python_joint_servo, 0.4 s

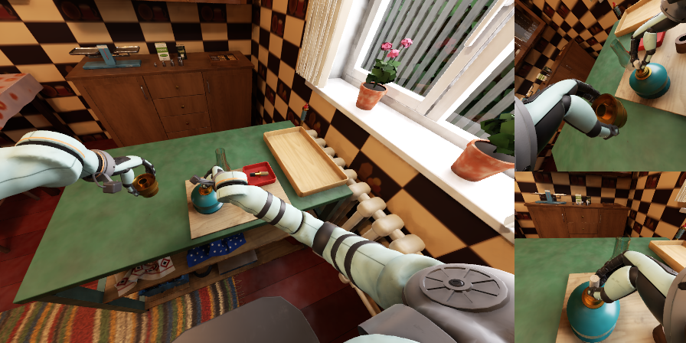R joints 40 17 -35 108 29 -92 121, 545 -14 865, 30 58 -75, 89 -46 -1, 11, tips 12 25 104, 17 49 106, 3 49 106. L joints 86 69 -75 113 84 -61 60, 525 139 943, 0 0 -100, -87 50 0, 51, tips 12 -7 105, 18 -71 105, 3 -70 106. Torso joints 206. Base. Camera 153 -38 1327, 62 -26 -74, -33 -94 5
right.servo_j([0.704, 0.296, -0.614, 1.880, 0.504, -1.610, 2.121])
right.gripper.move(0.011)
right.move_thumb(0.012, 0.025, 0.104)
right.move_index(0.017, 0.049, 0.106)
right.move_middle(0.003, 0.049, 0.106)
left.servo_j([1.506, 1.203, -1.314, 1.981, 1.471, -1.068, 1.045])
left.gripper.move(0.051)
left.move_thumb(0.012, -0.007, 0.105)
left.move_index(0.018, -0.071, 0.105)
left.move_middle(0.003, -0.070, 0.106)
torso.move(0.206)
base.move(0.000, 0.000, 0.000)

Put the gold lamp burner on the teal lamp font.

right.servo_j([0.702, 0.298, -0.615, 1.878, 0.503, -1.606, 2.119])
right.gripper.move(0.014)
right.move_thumb(0.012, 0.023, 0.104)
right.move_index(0.017, 0.051, 0.106)
right.move_middle(0.003, 0.050, 0.106)
left.gripper.move(0.036)
left.move_thumb(0.014, -0.024, 0.103)
left.move_index(0.018, -0.059, 0.104)
left.move_middle(0.003, -0.065, 0.104)
